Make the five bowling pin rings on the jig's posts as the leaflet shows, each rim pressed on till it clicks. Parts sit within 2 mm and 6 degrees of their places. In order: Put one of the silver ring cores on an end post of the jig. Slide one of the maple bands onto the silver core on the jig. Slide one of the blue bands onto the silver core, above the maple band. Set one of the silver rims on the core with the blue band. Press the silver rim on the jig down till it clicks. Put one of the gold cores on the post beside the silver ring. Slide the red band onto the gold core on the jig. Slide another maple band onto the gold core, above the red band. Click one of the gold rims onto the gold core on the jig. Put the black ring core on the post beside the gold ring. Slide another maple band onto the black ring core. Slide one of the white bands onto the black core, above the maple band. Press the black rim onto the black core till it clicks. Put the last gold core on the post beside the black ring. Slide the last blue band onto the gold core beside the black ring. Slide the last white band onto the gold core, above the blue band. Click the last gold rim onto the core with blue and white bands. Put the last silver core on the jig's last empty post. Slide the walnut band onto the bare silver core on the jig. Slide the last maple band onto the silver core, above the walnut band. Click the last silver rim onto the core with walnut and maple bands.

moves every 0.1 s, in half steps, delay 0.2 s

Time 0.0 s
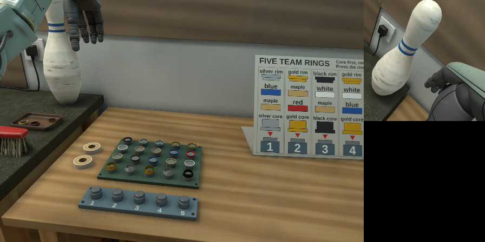C525 R430528444500600500492500600115t519487648i527625649m505626650r484626645e418521346

hold
Rm500498500
Ri497500500m500477498r500488501
Ri495500500m501448482r500451492
Ri493500499m502436455r502430465
Rm502455450r503442438
Rm502481465r503474446
Rm501496487r501495471
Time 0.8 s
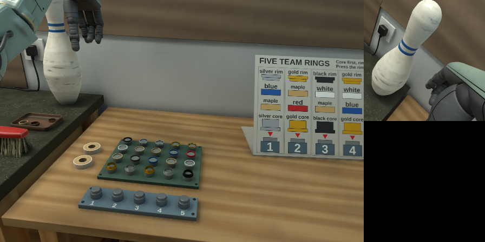C525 R430528444500600500492500600091t519487648i522623649m506571629r483574635e418521346

Rm500499493
Ri500501500m500500495
R505506491500504500500t500503501i500497500m500500496
R512514479500508500500t500507501i500493500
R521526464500512500500t500510501i500491500
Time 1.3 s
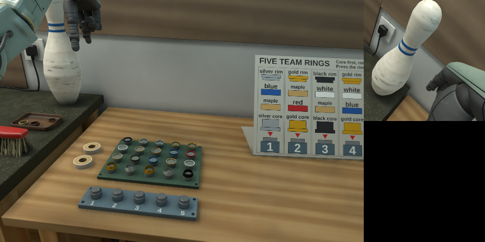C525 R430528444500600500492500600081t520487647i520621650m508553591r487548580e418521346

R525534451500518500500t500511500i500491500
R530540443500522500500t500510500i500490500
R534542436500522500500t500510500i500490500
R536544434500524500500t500510500i500489500
R538546436498526500500t500511500i500490500
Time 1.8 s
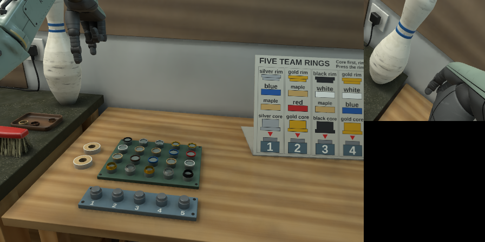C525 R437536432500600501508499600058t520502649i520605650m508553590r487548580e416530332

R536544440498524500500t500511500i500489500
R531540445500520498500t500510500i500489500
R525536453500518498500t500510500i500495500
R518528462498514500500t500509500i500496500
R512518477498508500500t500506499i500491499m500500498r500500498
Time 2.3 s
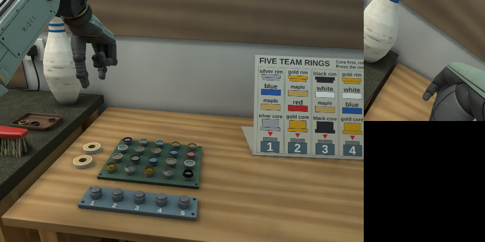C525 R446548415500600501530499595033t520519649i520589650m508553590r487548580e413537315

R505508491t500499500i500498500m500500499r500500499
Rt499500500m500500501
Rt500501500m500500501r500500501
Ri499501500
R503504492500504500500
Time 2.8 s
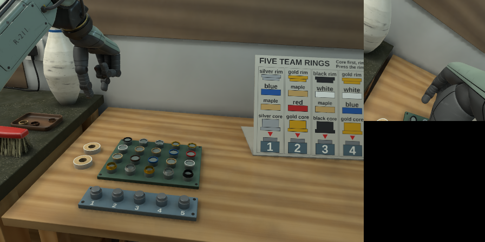C525 R448551411500600500535500594026t519524649i520585650m508552589r487548579e412538312

R512514477500510500500
R520524462500514500500
R527532449500518500500
R532538443500522500500
R534542440500524498500
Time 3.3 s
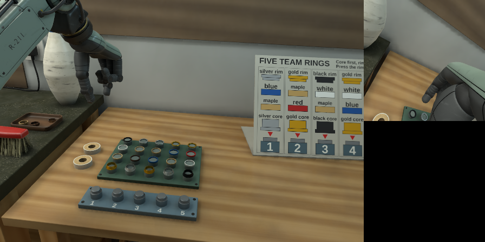C525 R451555405499600500542500591024t519526648i520586650m508552590r487548580e410540305

R534542442500522498500
R530540443500522500500
R525532449500520500500
R518524460500514498500
R512514475498508498500
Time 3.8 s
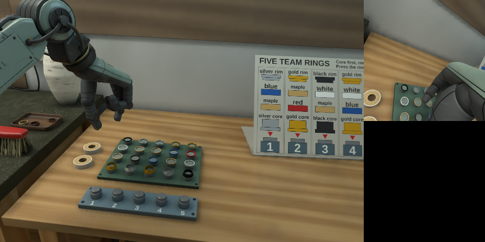C525 R460566389499600501561500579024t519526648i520586650m508552590r487548580e404541292

hold
R502502500500502500500
hold
hold
hold
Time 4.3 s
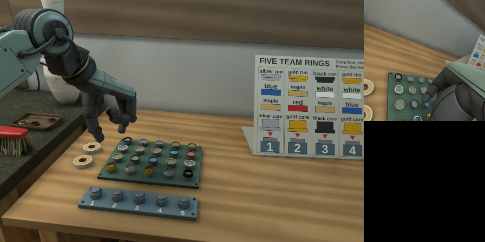C525 R462568385500600501565500576024t519526648i520586650m508552590r487548580e402542290

Re498490496
R500502500e495478494
Re495470490
Re495468490
Re495468492
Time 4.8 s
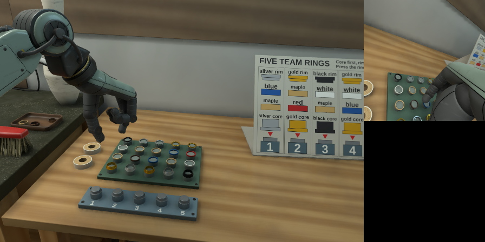C525 R463569385500600501565500576024t519526648i520586650m508552590r487548580e402539289

R500498500e495474494
R498498500e498482496
Re498492498
hold
hold
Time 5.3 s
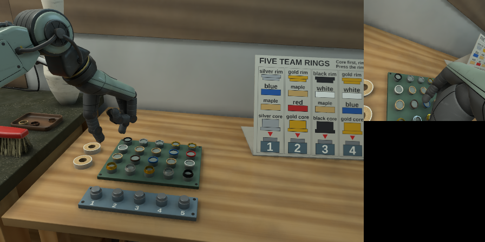C525 R462568385500600501565500576024t519526648i520586650m508552590r487548580e401532288

hold
R508508499500502500500
R518518500
R526528499500504500500
R530534499500508500500
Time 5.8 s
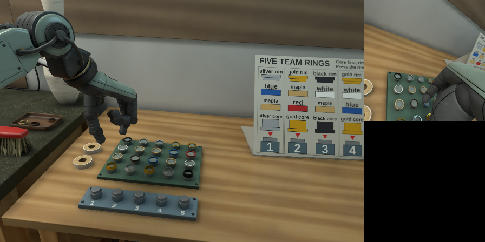C525 R464571385500600501566500575024t519526648i520586650m508552590r487548580e401532288

R532534501500508498500
R532530501500508498500
R526526499500506500500
R520522498500504500500
R510512499
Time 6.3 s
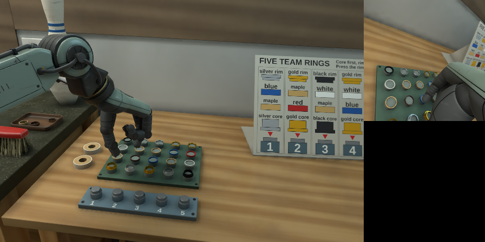C525 R472579385500600500570500571024t519526648i520586650m508552590r487548580e403532290

hold
R500500500
hold
R500502500
R500508500
R500516498
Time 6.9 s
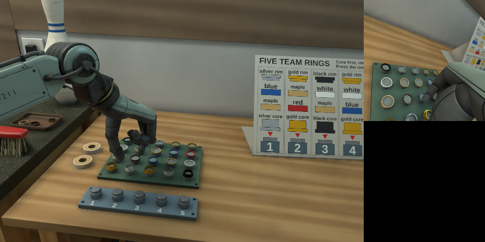C525 R474581385500600500571500570024t519526648i520586650m508552590r487548580e404532291

R500524498
R500528498
R500530496
R502528496
R502524498
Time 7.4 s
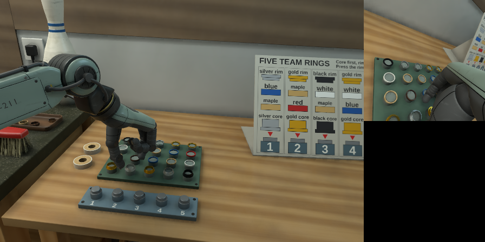C525 R474588384500600500571500570024t519526648i520586650m508552590r487548580e403532291

R500518500
R500510500
hold
hold
R498502498t500501500i500498500
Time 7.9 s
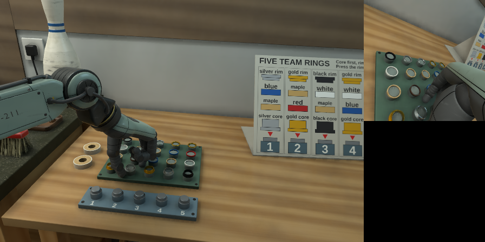C525 R474592384500600500571500570024t519526648i520586650m508552590r487548580e403532291

Rt500504500i501495500
R498502498
Rt500504500i501495500
Rt500503500i500495500
Rt500503500i500495500
Rt500503500i500494500
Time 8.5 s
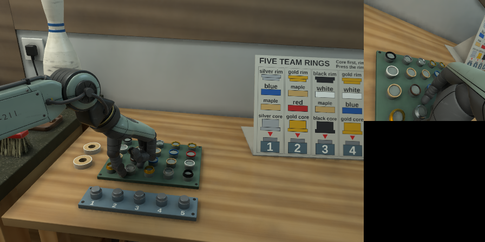C525 R474592383500600500571500570017t520531648i521580650m508552589r487548580e403532290

Rt500499500i501494500
Ri501494500
Ri501493500
Ri501493499
hold
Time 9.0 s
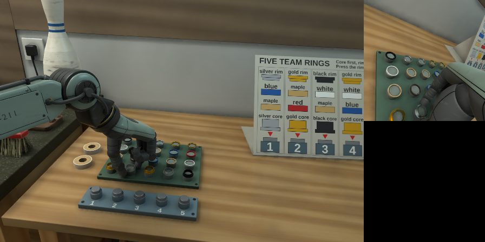C525 R474592383500600500571500570014t520530649i521574651m508552589r487548580e403532290

Rt500502500i500497499
Rt500502500i500501499
Rt500499500i499507499
Rt500498500i499511499
Ri498511500
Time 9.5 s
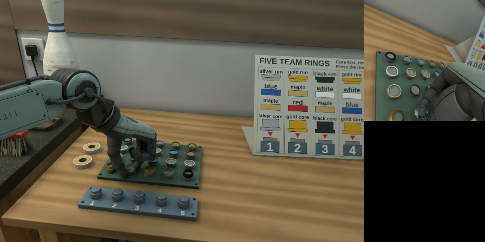C525 R474592383500600500571500570013t520531649i521573650m508552590r487548580e403532290

Ri498510500
Rt500499500i499507500
hold
Ri499503501
R496496498t500503499i500499500
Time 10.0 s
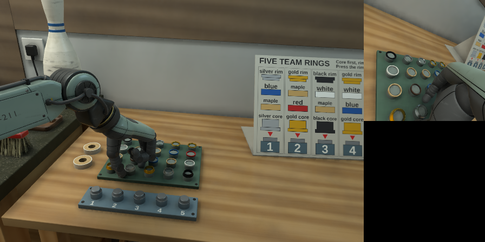C525 R474592383500600500571500570022t519528649i520587649m508552590r487548580e403532290

R492494499t501507499i501494499m500500497r500501497
Rt501510498i502489498m500500496r500500496
Ri501492499m500500496
Rt499494501i499503501m500500503r500500503
Rt499490502m500500503
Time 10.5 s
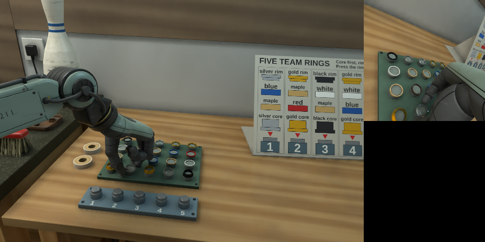C525 R473591383500600500571500570010t520537647i521579649m508552585r487548576e402532290

Ri499505501r500500503
Rt500497500i500501500m500500501
R500498500t500502500i500499500m500500501
Rt500504500
R500496498t500507499i500495499m500500499r500500498
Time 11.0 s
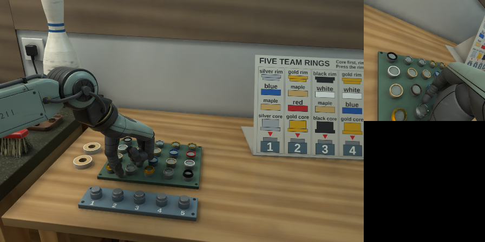C525 R473591383500600500571500570021t519528648i520585650m508552589r487548580e402532290

Rt500502500i500498500m500500501r500500499
Rt500504500i500497500r500500501
Ri500498501r500500501
Rt500503500i500496500
Rt500503500i500496500
Rt500503500i501495500
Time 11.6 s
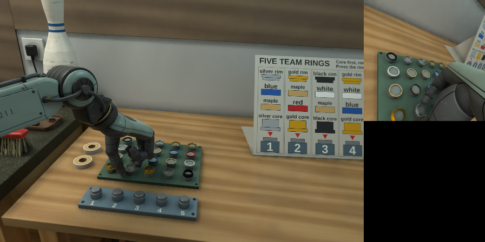C525 R473591383500600500571500570012t520535648i520581650m508552590r487548580e402532290

Rt500503500i501495500
Rt500501499i500497499m500501499
Rt500505498i500495498m500500497r500500497
Rt501510497i501491497m500499496r500500496
Ri501492498m500500496
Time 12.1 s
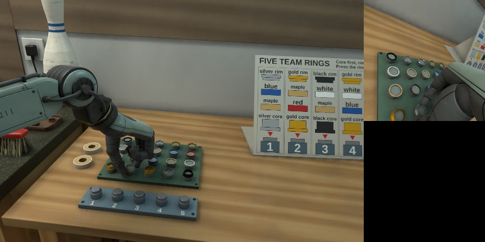C525 R473591383500600500571500570009t520536649i521577650m508552590r487548580e402532290

Rt501508498m500500496r500500496
Rt500504499i500497499m500500496
Rm500500496r500500497
Rr500501498
hold
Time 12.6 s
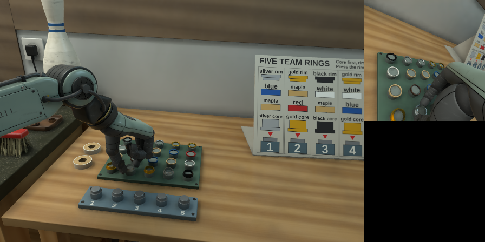C525 R473590383500600500571500570007t520538648i521575649m508552583r487548573e402532290

R500496500
R500490500
R500484500t501504499
R500480500t501504499
R500480500t500502500i500498500r500501499
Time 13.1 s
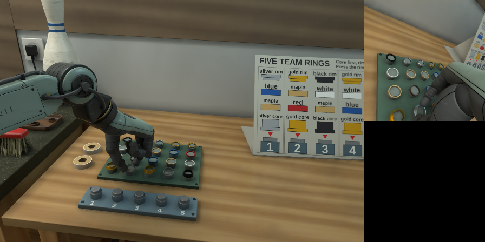C525 R473589383500600500571500570005t519539647i521574649m508552581r487549572e402532290

R500484500t500502500i500498500m500501499
Rt499495502i499504502m499500509r500499508
Rt500498502i500501502
Rt500501501i500498501
Rt500505500i501494500
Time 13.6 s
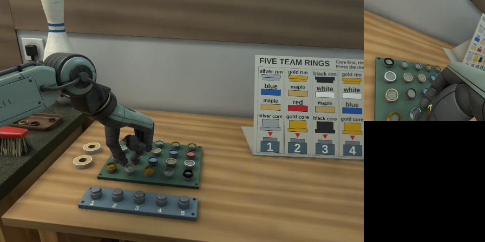C525 R473585383500600500571500570004t520540648i521574650m508552585r487549576e402532289

Rt500505500i501493500
Rt500504500i501494500
Rt500504500i501493500
Rt500499500i499500500
Rt500494500i499507499
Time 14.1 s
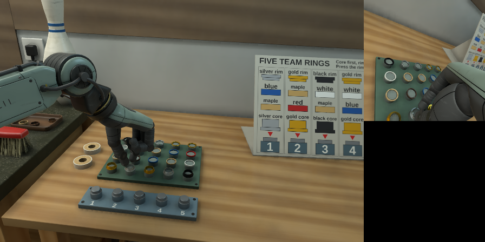C525 R473585383500600500571500570000t520545649i522566651m507552590r487549580e402532290

Rt500491500i499511499
Rt500489500i499512500
Rt499489500i498512500
Rt500491500i499510500
Rt500494500i499506500
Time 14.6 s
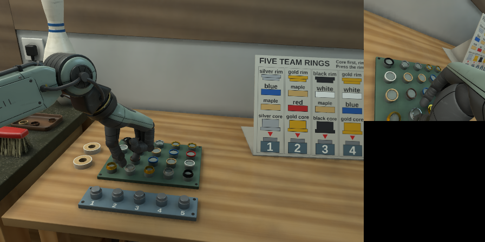C525 R473585383500600500571500570010t520536649i521576650m507552590r487549580e402532290

hold
hold
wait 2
R500504500
R500512500
R500518500
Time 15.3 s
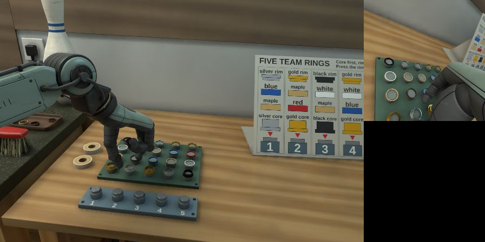C525 R473585383500600500571500570021t519528649i520584650m507552590r487549580e402532290

R498522498
R498520498
R498516500
R500508502
hold
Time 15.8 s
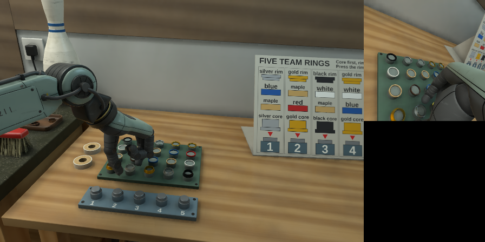C525 R472590383500600500571500570021t519528649i520584650m507552590r487549580e402532289

R500500500
hold
Rt500502500i500498500
R502500500t500504499i500497499m500500499
Rt500502500i500499500m501500500
R502500500t500504500i500496500
hold
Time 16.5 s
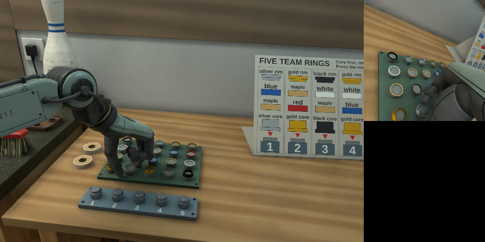C525 R472591383500600500571500570019t519530648i520582650m507552589r487549580e402532290

Rt500504500i500495500
Rt500504500i500495500m499500500
Ri501495500
Rt500501500i500500499
Rt500502499i500496499m500500499r500500499
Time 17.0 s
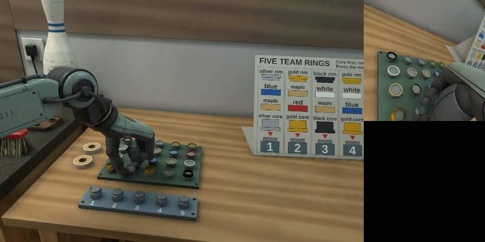C525 R473591383500600500571500570011t520535649i520577650m508552589r487549580e402532290

Rt501505498i501493498m500500496r500500496
R500500500
Rt500505499m500500496r500500496
Rm500500496r500500497
R500498500m500500496r500500497
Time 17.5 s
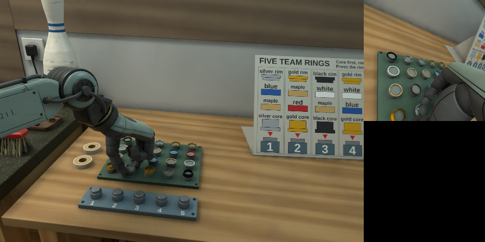C525 R473591383500600500571500570009t520536648i521576650m508552586r487549576e402532290

R500496500m500500496r500501497
R500492500m500500496r500501497
R500492500
R500492500t501505499m500501498r500501498
R500494500
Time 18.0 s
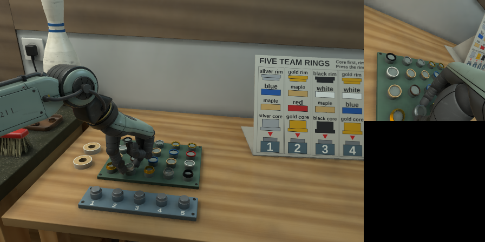C525 R473590383500600500571500570008t519536648i521574649m508553579r487550571e402532290

hold
hold
R498488498
R495476492
R490478481496500502500
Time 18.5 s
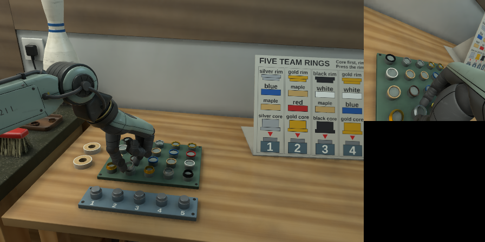C525 R473588383500600500571500570007t520537648i521574649m508554578r487551569e402532289

R483484470494500505500
R474490456494500505500
R467496447494500505500
R466500443494500505500
R468502443495500507500
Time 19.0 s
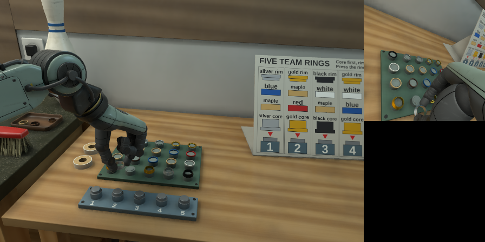C525 R467584373497600496571505570007t520537648i521574649m508554578r487551569e397532283

R473506450495500507500
R478508462494500505500
R486512477
R493514489496500502500
R497510494
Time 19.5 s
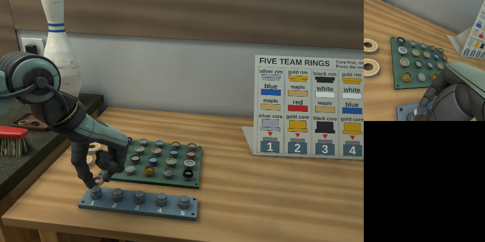C525 R460586361493599493571510570007t520537648i521574649m508554578r487551569e390530275

hold
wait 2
R498502502
R498504502
R498504502
R498504502
